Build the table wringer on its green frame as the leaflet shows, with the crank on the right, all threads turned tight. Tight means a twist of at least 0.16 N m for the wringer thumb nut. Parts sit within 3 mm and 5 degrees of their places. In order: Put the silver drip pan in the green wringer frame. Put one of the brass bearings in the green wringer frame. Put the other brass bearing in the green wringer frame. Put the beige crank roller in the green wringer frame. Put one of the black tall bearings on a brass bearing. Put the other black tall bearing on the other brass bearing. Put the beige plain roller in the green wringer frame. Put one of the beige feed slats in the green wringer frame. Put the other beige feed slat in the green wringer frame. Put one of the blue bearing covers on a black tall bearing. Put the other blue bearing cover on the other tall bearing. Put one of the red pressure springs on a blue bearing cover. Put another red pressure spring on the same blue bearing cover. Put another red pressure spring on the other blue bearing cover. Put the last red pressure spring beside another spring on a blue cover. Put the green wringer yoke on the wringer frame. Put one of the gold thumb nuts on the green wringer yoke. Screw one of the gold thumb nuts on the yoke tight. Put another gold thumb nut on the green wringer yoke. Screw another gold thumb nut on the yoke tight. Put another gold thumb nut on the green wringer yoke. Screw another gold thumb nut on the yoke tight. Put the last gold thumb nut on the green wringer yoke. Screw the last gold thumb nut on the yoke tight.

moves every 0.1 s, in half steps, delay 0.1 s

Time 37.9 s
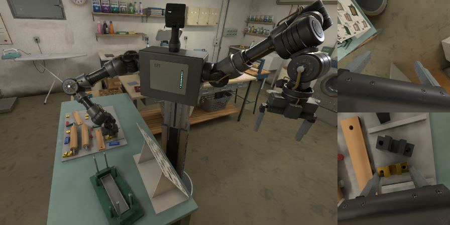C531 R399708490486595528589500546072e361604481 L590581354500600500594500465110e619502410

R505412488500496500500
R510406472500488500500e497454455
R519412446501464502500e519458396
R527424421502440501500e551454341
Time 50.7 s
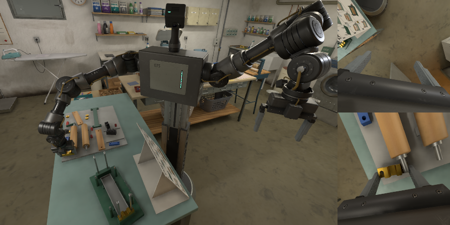C531 R345704443491595529595500530072e364594464 L589581354500600500594500465110e619502410

R559404474502492499500
R586416460502488499500e500446473
R608430449502486499500e515442445
R614438443502484499500e527444429
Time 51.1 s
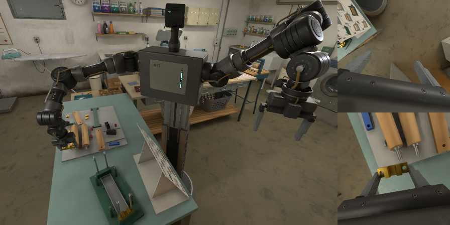C531 R355686438489595528594500535072e360583465 L589581355500600500594500465110e619502410

R619440444502484499500e537444422
R619438444502484499500e548438417
R619436446501484498500e555436413
R619438446501484498500e567436411 Le502502499
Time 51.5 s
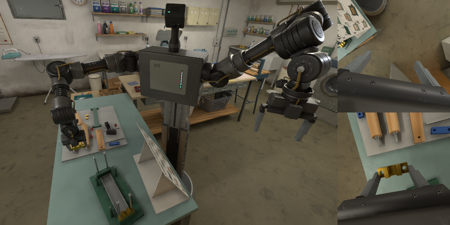C531 R378674427486595527589501545072e367571451 L589581354500600500594500465110e619502410

R617440444500484500500e575440415
R613446445500484500500e584446419
R611462446502486499500e586458424
R606478450502486499500e590476430
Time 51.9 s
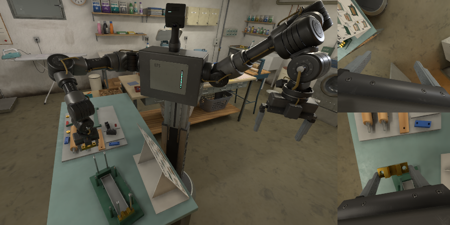C531 R400662416483595526584501554072e380560435 L590581354500600500594500465110e619502410

R586490460500488500500e574494447
R564496470500490500500e554500463
R533498486e530502481
R513500494
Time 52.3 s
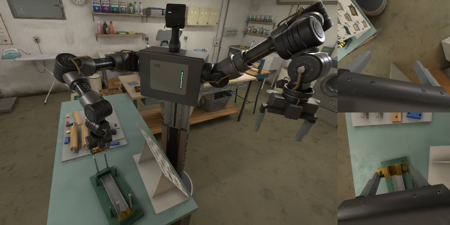C531 R418659408481595525579500561072e395557424 L590581354500600500594500465110e619503410

hold
hold
hold
R486498502
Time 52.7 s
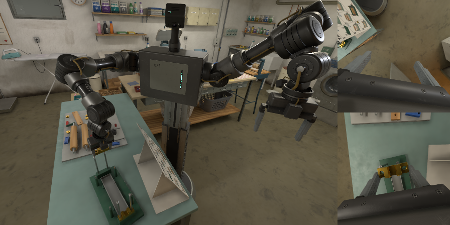C531 R419660407481595525579500561072e397557423 L590581354500600500594500465110e619503410

R474500504
R471510502498500499500
R480520502
R490524503
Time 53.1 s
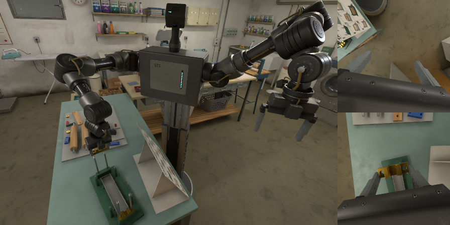C531 R416660407481595524579500561072e394557424 L590581354500600500594500465110e619503410

R498522501
R502520499
R502516499
hold
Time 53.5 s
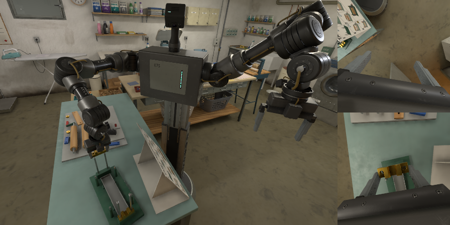C531 R414664407482595524579500561072e393561424 L589581354500600500594500465110e619503410

hold
hold
hold
hold
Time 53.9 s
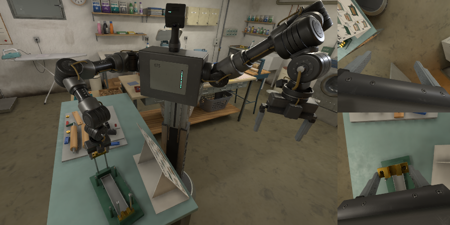C531 R414666407481595524579500562072e393562424 L590581354500600500594500465110e619503410

R500522500
R500546500
R499570502
R498576501e517554489
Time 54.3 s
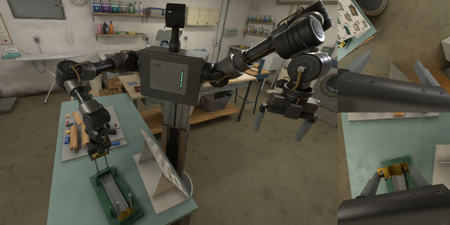C531 R414670407481595524579500561072e394565424 L590581354500600500594500465110e619503410

R501582502e522556489
R501582502e516568497
R499580502e511578503
R499574502e512572505
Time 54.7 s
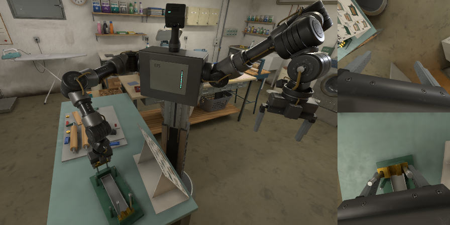C531 R414686407482595524579500561072e397577422 L590581354500600500594500465110e619503410

R498558501e512554505
R499538502e509538503
R499518502e503520503
hold
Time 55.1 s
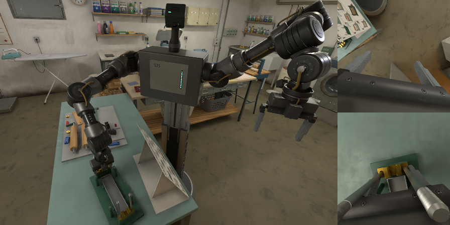C531 R414697407482595524579500561072e399589423 L590581354500600500594500465110e619502410

hold
hold
hold
R499500502500500500510
R499500502500500500508
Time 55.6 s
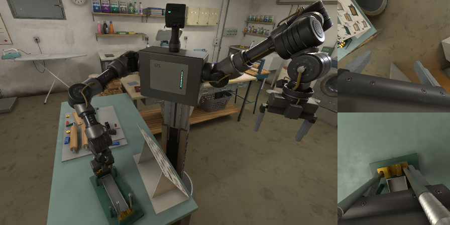C531 R414699407481595524579500561072e399589423 L590581354500600500594500465110e619503410

hold
hold
hold
hold
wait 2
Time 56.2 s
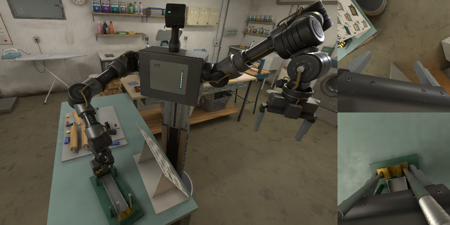C531 R414699408481595524579500561080e399590424 L590581354500600500594500465110e619503410

R500470500
R500438500
R499398498
R500376500
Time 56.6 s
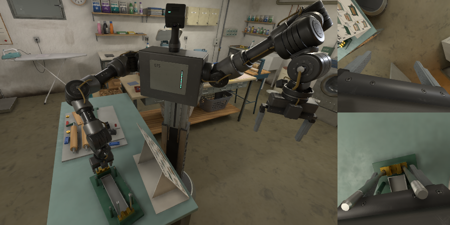C531 R414691408481595523579501561080e397586424 L590581354500600500594500465110e619503410

R500364500e479386500
R499370502502500499474e490382503
R492398509
R483432520502502499500
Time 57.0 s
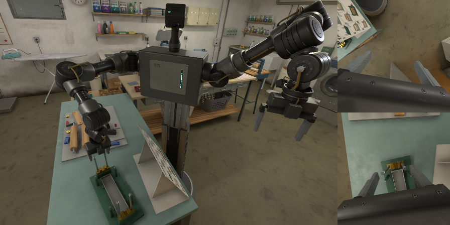C531 R414666408481596523579501562071e393565425 L590581354500600500594500465110e619503410

R462470541499504498500
R440498559497504497500
R420522582494506495500
R409532594492506494500e404514599
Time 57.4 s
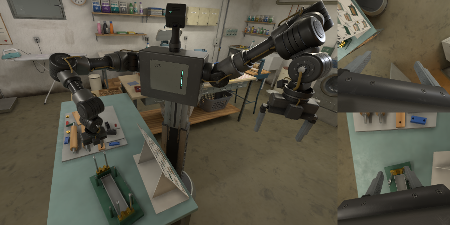C531 R406661416483596522580500560054e384559432 L590581354500600500594500465110e619503410

R404538599492506494500e405518614
R406538599492506494500
R408538598492508494500e414536645
R406538599490508495500e425540656
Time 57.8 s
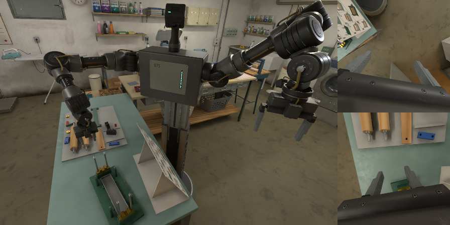C531 R387668435488598517583500556054e365562454 L590581354500600500594500465110e619503410

R402540600491508497500e439546668 Le500500500
R402540600493506496500e456542668
R404538599493506496500e473532660
R404538599490506495500e487518652
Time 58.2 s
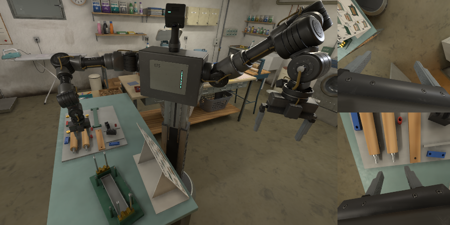C531 R371675452491599513585500553054e353570485 L590581354500600500594500465110e619503410

R406538597491506497500
R404538597491508497500
R404538597493508496500
R406538597492506494500
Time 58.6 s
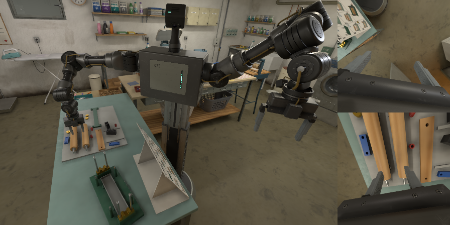C531 R353683472495600508587500549054e352573512 L590581354500600500594500465110e619503410

R408536596491506497500
R410534591491506497500
R429526571493504498500
R452518548496502499500
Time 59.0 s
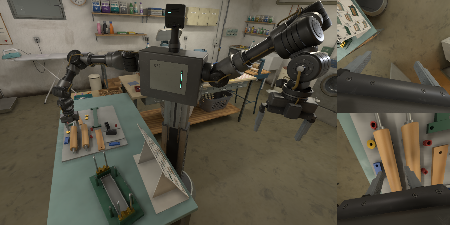C531 R334690491499600502590500544054e354574525 L590581355500600500594500465110e619503410

R476508524498502499500
hold
R500500500
R502500499501500502500
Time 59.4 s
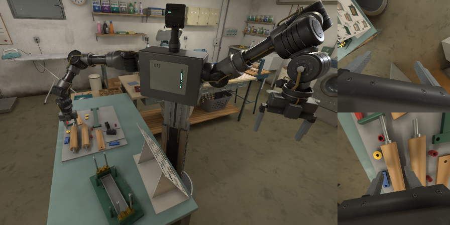C531 R328693498501600500590499543054e354574526 L590581354500600500594500465110e619503410

hold
hold
hold
R509504481
R520508461
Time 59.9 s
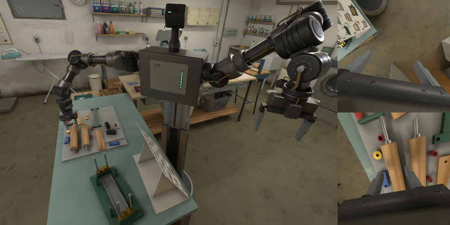C531 R328693497500600500590500543054e354574527 L590581354500600500594500465110e619503410

R526516446
R523524451500498500500
R514538464
R508550483
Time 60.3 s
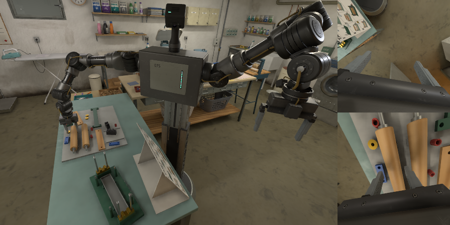C531 R332696489500600500590500544054e353576520 L590581354500600500594500465110e619503410

R503550495
R502540499
R500522500
hold
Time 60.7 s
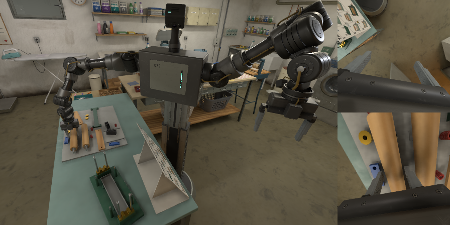C531 R333705487500600500590500544054e353582513 L590581354500600500594500465110e619503410

hold
R501498502500500500476
hold
hold
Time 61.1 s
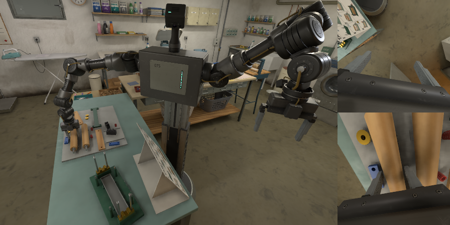C531 R333706487500600500590500544054e353582512 L590581354500600500594500465110e619503410

hold
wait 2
R500474500
R503446495
R513416481
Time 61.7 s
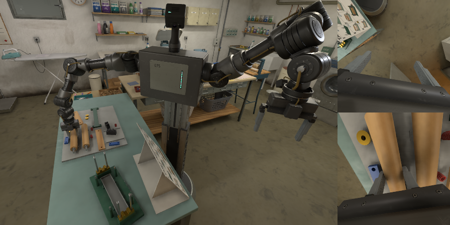C531 R333705487500600500590500544043e353582513 L590581354500600500594500465110e619503410

R531402466
R551404441498496501500
R566416422499494498500
R574428411499494498500
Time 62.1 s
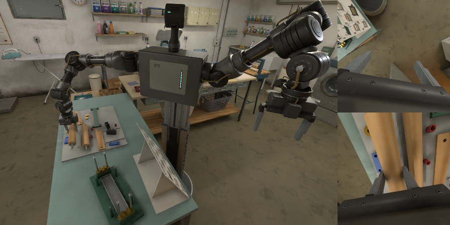C531 R338688481499600500589500545043e353574521 L589581355500600500594500465110e619503410

R576430406499494498500
R578430406
R578428406499494498500
R581426407500494500500
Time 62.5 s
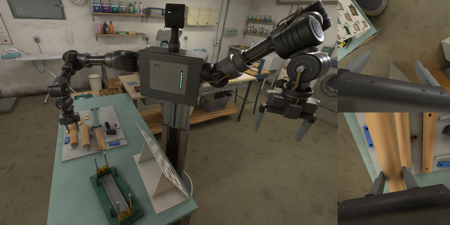C531 R350676466500600501588500548043e352572515 L589581354500600500594500465110e619503410

R582428405498492501500
R584438402
R585448400499494498500e508474387
R585462400499494498500e517468374 Le503498497
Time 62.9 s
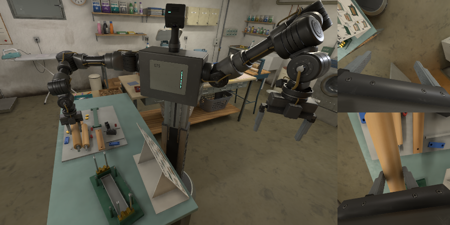C531 R367662445499600500586501551043e351570498 L590581354500600500594500465110e619503410

R588472395499492498500e528462369
R590484396500492500500e541466363
R590488394500492500500e550476366
R591492394498494501500
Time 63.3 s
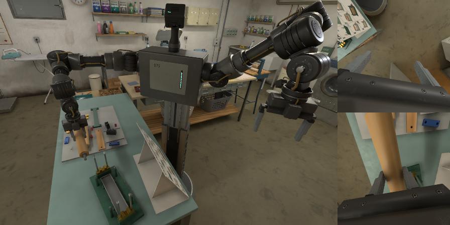C531 R384657425500600501584500554043e356564472 L589581354500600500594500465110e619503410

R590496396498494499500
R590496396498494499500
R588494397500494500500
R588496397498494501500e585496400
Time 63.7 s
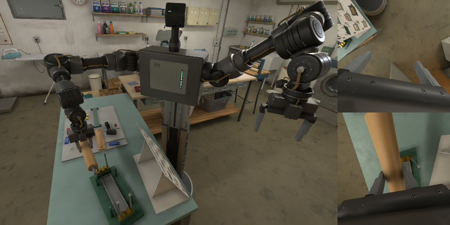C531 R399657407500600500582500557043e368563449 L590581354500600500594500465110e619502410

R581498407498494501500
R565500424
R545502449498496501500
R520502477
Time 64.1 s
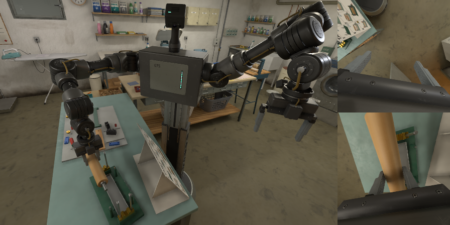C531 R417657385500600501579500561043e385564430 L590581354500600500594500465110e619503410

hold
R497494503499500498500
R499494502
hold
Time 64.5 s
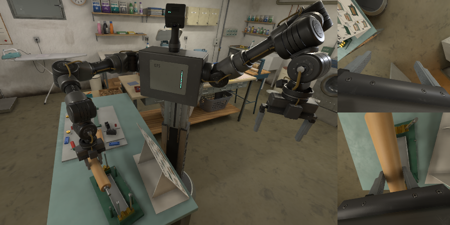C531 R420658382500600500579500562043e388565428 L589581354500600500594500465110e619503410

hold
hold
R528496502
R553496503
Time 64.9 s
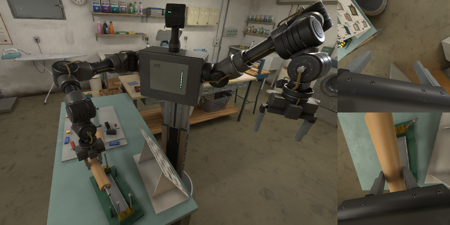C531 R420658382500600500579500562043e388565428 L590581354500600500594500465110e619503410

R571498502e536494473
R567502501e538492474
R548520500
R525542501
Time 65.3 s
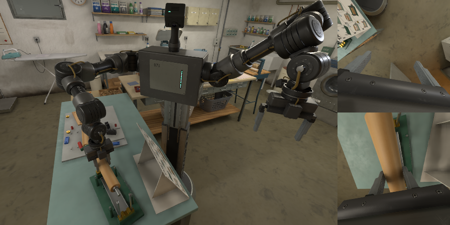C531 R431658382500600500579500562043e394565424 L589581354500600500594500465110e619502410

R505560503
R499568502
R499572502
R501574502
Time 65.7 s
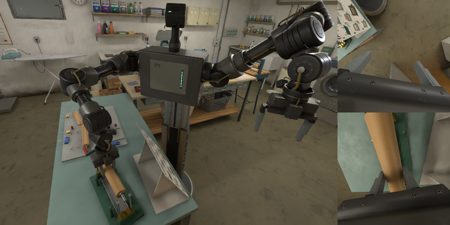C531 R434669382500600500579499562043e397572422 L590581354500600500594500465110e619503410

R504572501
R502570501
R501564502e518542497
R498558501e518536497
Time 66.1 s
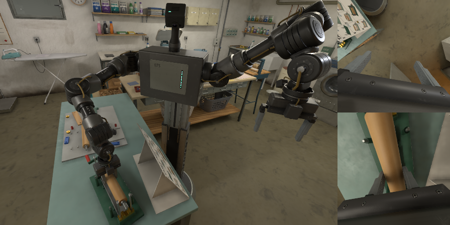C531 R434685382500600500579499562043e400583421 L590581354500600500594500465110e619503410

R500542500e513528500
R500524500e507522502
R502516501e506512500
R501512502e506508498
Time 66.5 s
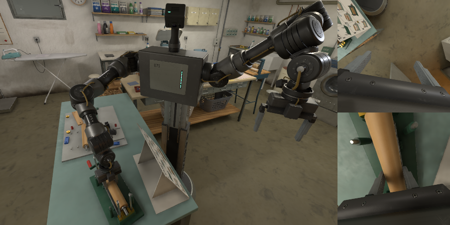C531 R434695382500600500579499562043e403590421 L589581354500600500594500465110e619503410

Re502506499
R500500500
R500498500
hold
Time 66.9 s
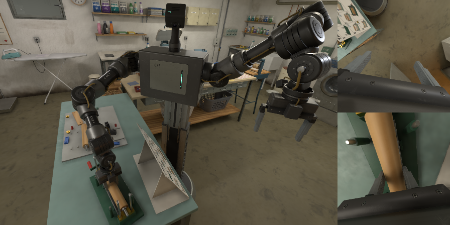C531 R434697382500600500579500562043e404591422 L590581354500600500594500465110e619503410

hold
R500502500500500500510
R500502500498500501509
hold
R498502501500500500500
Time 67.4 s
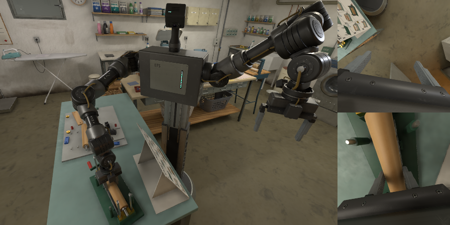C531 R434697382500600500579500562050e404592421 L590581354500600500594500465110e619503410

hold
R501500502
hold
hold
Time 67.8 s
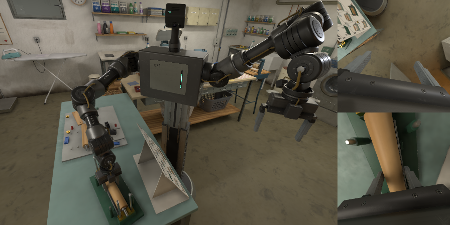C531 R434697382500600500579500562052e404592422 L590581354500600500594500465110e619503410

hold
hold
hold
R499474502
